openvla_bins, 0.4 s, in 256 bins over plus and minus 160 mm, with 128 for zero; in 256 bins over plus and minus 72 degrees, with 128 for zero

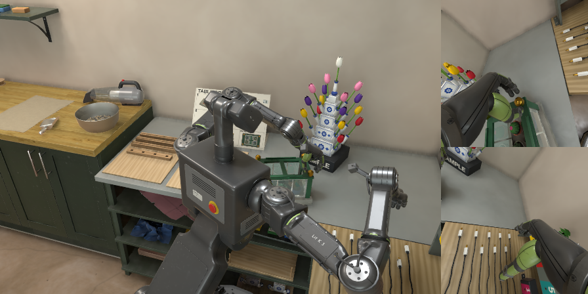R 524 209 1189, 1 85 53, 74 -36 57, 96, tips 15 -12 123, 21 106 124, 4 106 125, -13 107 122, -28 104 102. L 379 94 1521, 1 85 53, -98 11 -15, 30, tips 16 -24 124, 24 -69 126, 6 -70 125, -10 -40 66, -22 -39 60. Base. Camera 1065, -1 -85 -53

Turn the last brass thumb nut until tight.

128 128 128 128 128 128 255 128 128 128 128 128 128 128 128 128 128 128 128 128 128 128 128 135 133 128 128 128 79 128 128 128 128 128 128 128 128 128 128 128 128 128 128 128 128 128 128
